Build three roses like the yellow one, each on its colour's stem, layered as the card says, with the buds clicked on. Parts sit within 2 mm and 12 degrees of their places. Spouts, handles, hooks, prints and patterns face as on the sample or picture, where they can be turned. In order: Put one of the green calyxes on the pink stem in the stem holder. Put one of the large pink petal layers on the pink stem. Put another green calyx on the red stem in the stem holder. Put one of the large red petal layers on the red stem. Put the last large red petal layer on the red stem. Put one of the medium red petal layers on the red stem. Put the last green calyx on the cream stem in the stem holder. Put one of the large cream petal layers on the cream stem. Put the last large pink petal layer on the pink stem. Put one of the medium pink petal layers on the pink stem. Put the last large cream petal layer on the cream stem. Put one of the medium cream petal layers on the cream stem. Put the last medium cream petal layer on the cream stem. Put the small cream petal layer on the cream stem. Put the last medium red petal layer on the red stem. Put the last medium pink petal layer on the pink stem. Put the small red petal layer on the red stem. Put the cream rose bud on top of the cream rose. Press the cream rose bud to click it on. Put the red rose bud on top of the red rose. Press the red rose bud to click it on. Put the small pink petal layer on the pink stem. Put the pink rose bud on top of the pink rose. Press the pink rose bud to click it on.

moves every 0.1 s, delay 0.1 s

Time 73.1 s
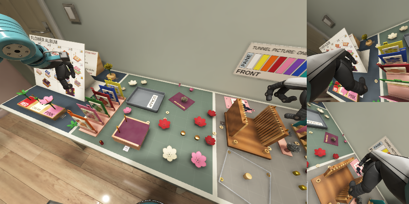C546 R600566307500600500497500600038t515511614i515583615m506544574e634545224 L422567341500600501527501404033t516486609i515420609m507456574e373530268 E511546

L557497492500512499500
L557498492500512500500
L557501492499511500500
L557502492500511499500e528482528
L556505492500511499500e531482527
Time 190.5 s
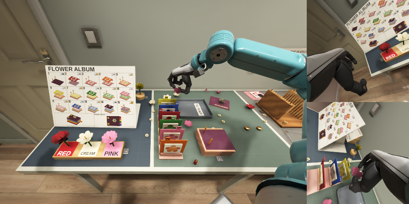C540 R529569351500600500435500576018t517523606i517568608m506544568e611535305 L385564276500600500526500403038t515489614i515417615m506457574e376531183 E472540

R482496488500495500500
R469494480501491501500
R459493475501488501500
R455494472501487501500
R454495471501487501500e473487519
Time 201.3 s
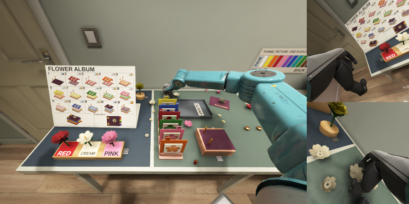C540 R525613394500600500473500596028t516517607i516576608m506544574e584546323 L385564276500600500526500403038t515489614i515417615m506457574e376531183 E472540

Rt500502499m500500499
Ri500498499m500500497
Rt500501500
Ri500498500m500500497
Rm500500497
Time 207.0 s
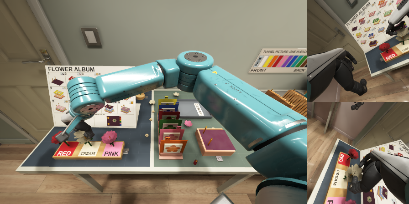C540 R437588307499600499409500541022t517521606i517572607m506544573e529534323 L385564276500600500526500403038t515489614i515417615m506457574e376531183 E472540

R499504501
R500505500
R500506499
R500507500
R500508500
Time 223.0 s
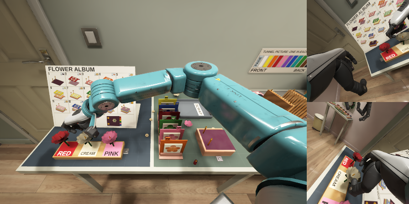C540 R436589308488599495402489516030t516516607i516578608m506544574e536541326 L385564276500600500526500403038t515489614i515417615m506457574e376531183 E472540

R504486501500501500500e504488501
R510485504500502500500
R522484510500504499500
R537483517500505498500
R546483522500507498500
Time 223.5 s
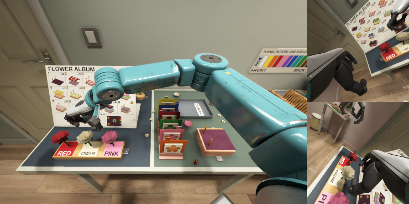C540 R443581311488599495403489521030t516516607i516578608m506544574e541536327 L385564276500600500526500403038t515489614i515417615m506457574e376531183 E472540

R548484524500507498500e547489502
R547486525500507498500e547490499
R546487526500508497500e545491496 L500500500
R546487527500508497500
R546487529500508497500
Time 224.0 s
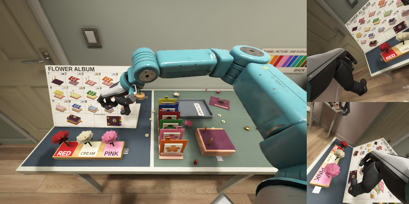C540 R470573325491600497407493535030t516516607i516578608m506544574e570531326 L385564276500600500526500403038t515489614i515417615m506457574e376531183 E472540

R545489531500508497500
R543490532500508498500
R543493533500508498500
R543496535500508497500e528501488
R542499536500508497500e525501488
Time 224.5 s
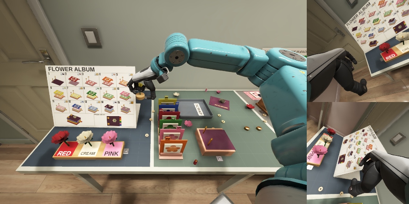C540 R492569341494600498412496547030t516516607i516578608m506544574e586532322 L385564276500600500526500403038t515489614i515417615m506457574e376531183 E472540

R540501538500508498500e521502489
R539502539500508498500
R538503540500508497500
R536508540500508497500
R534515540500508498500
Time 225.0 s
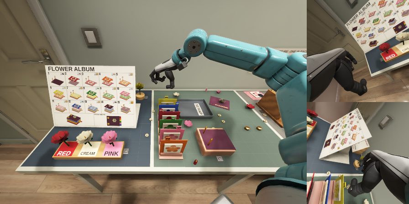C540 R513569361498600498420499559030t516516607i516578608m506544574e597533316 L385564276500600500526500403038t515489614i515417615m506457574e376531183 E472540

R532521539499507498500
R529527538499507498500
R527532537500507498500e497506502
R525534536501506498500
R524534536501506498500
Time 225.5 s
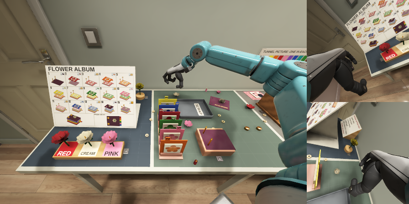C540 R529583382501600497428503569030t516516607i516578608m506544574e597538316 L385564276500600500526500403038t515489614i515417615m506457574e376532183 E472540

R523535537500506498500
R520532534500506499500
R517528528500505499500
R512523520500503499500
R507518514500502499500
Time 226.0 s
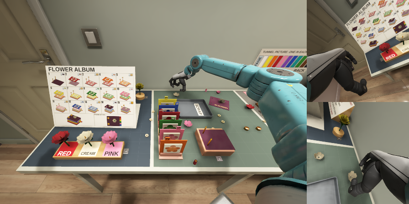C540 R540600399503600496435505576030t516516607i516578608m506544574e590544320 L385565276500600500526500403038t515489614i515417615m506457574e376532183 E472540

R504511508
R501504503501501500500
hold
R500500500
hold
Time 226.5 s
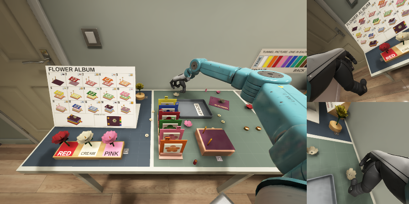C540 R541604402503600496436505577030t516516607i516578608m506544574e587547322 L385565276500600500526500403038t515489614i515417615m506457574e376531183 E472540

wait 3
R499507500500501500500t500501500i500499500
R498515501500502500500
R499518501
R500516500
R500512500
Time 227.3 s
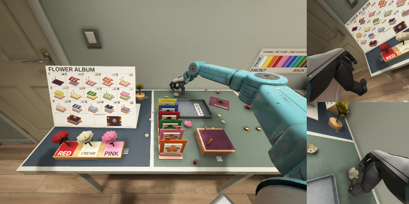C540 R541609402503600496438505578029t516516607i516577608m506544574e586549322 L385565276500600500526500403038t515489614i515417615m506457574e376531183 E472540

R500509500
hold
R500502500
hold
hold
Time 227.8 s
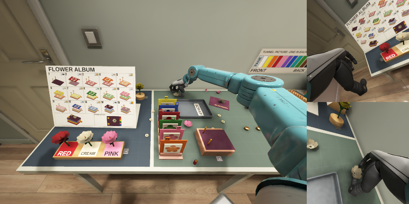C540 R541613402503600496438505578029t516517607i516577608m506544574e585550322 L385565276500600500526500403038t515489614i515417615m506457574e376531183 E472540

hold
Rt501506499i501495500
hold
Ri501495500
Ri500495500
Rt500501500i500496500
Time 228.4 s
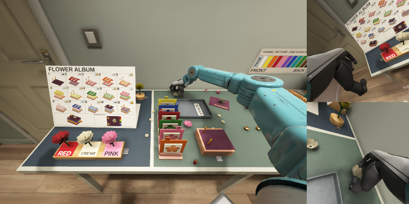C540 R541613402503600496438505578021t517522606i517572608m506544574e585551322 L385565276500600500526500403038t515489614i515417615m506457574e376532183 E472540

Rt500497500i500499500
R500500500t499499500i500499499m500500498
Ri500500499m500500497
R500498500t500502500i500497500
R500495500m500500497
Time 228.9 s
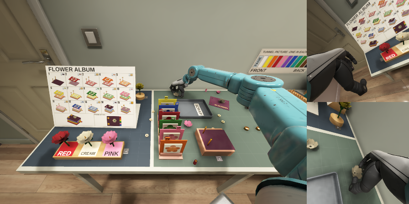C540 R541613402503600496438505578021t516521606i517570607m506544572e585550322 L385565276500600500526500403038t515489614i515417615m506457574e376531183 E472540

R500491500i500498500m500500497e502493501
R500488500t500502499i500497499
R498485497
R496482492500499500500t500502499
R491475484499498500500
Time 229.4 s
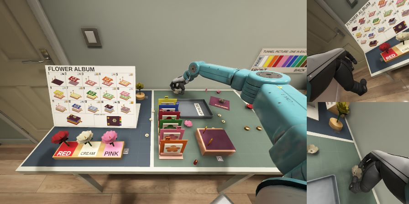C540 R540606401503600496438505578019t517522606i517569608m506544569e587547322 L385564276500600500526500403038t515489614i515417615m506457574e376531183 E472540

R484467474499496500500
R480462467500495500500
R479461464500494500500
R478462465499494500500e510484494
R476462465499494500500
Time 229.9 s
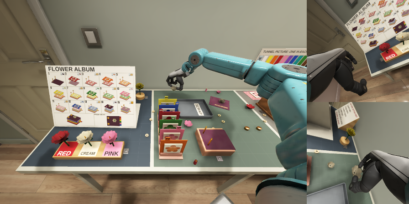C540 R531588386504600497431505573019t517523606i517569608m506544569e595540318 L385564276500600500526500403038t515489614i515417615m506457574e376531183 E472540

R475462465499494500500
R475463466500494500500
R473466466500494500500
R470471464499493500500
R466479461499493501500e490487504
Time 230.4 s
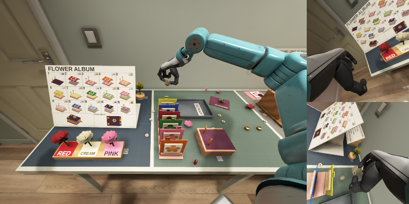C540 R516568365504600497423505564018t517523606i517569608m506544569e595532317 L385564276500600500526500403038t515489614i515417615m506457574e376531183 E472540

R463490460499493501500
R461498460499492500500
R460504461500492500500
R458507462500492500500
R457508463499492500500e470494511
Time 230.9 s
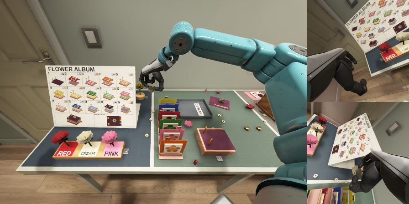C540 R498566346505600498416505554018t517523606i517569608m506544569e588529320 L385564276500600500526500403038t515489614i515417615m506457574e376531183 E472540

R456508464500492500500
R456509466500492501500
R455510467500492501500
R454511469500492500500e456499507
R453511470500492500500e454498504
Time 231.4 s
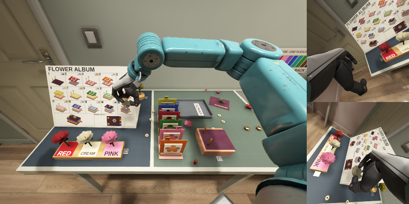C540 R471572326505600498408506539018t517523606i517569608m506544569e564527327 L385564276500600500526500403038t515489614i515417615m506457574e376531183 E472540

R453512472500492501500e453500501
R452512473500492501500e451503498
R452514475500493500500e450505495
R455514478500493500500
R462513482500494501500
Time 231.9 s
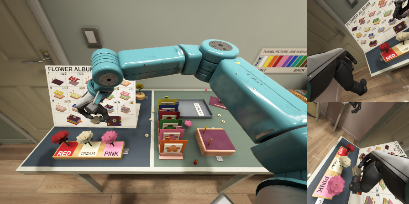C540 R449578313506600499404506527018t517523606i517569608m506544569e543528326 L385564276500600500526500403038t515489614i515417615m506457574e376531183 E472540

R471511487500496501500
R480510491500497501500
R488507495
hold
hold
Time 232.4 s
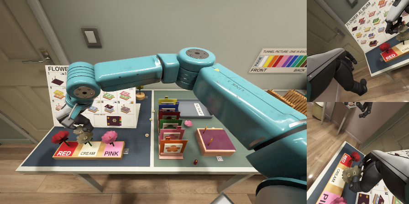C540 R437583308505600499402505521018t517523606i517569608m506544569e528532322 L385564276500600500526500403038t515489614i515417615m506457574e376531183 E472540

R501500500
hold
hold
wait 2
R500506500500500501500
R500512499
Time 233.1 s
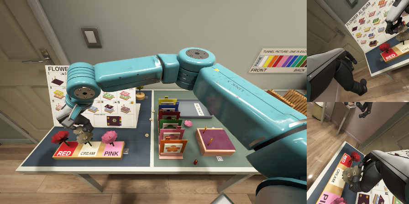C540 R437583308505600499402505521018t517523606i517569608m506544569e529532323 L385564276500600500526500403038t515489614i515417615m506457574e376531183 E472540

R501513499500500502500
R501511499
R500508501
R498506502
R499505501e500500500
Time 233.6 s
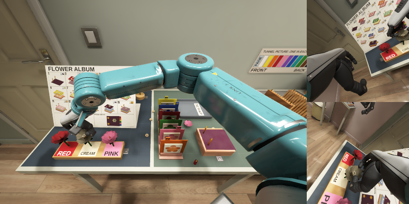C540 R437588308503600499402503522018t517523606i517568608m506544569e530535323 L385564276500600500526500403038t515489614i515417615m506457574e376531183 E472540

R500505500e500499500
R500505500
R500506500
R500505500
hold
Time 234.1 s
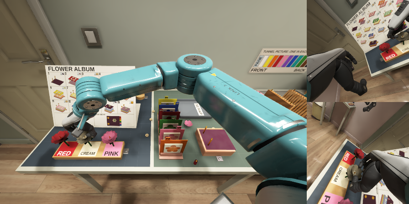C540 R437591308503600499402503522018t517523606i517568608m506544569e529536323 L385564276500600500526500403038t515489614i515417615m506457574e376531183 E472540

hold
hold
hold
Ri500499499
Rt501500500i500499500
Rt500499500i500501500
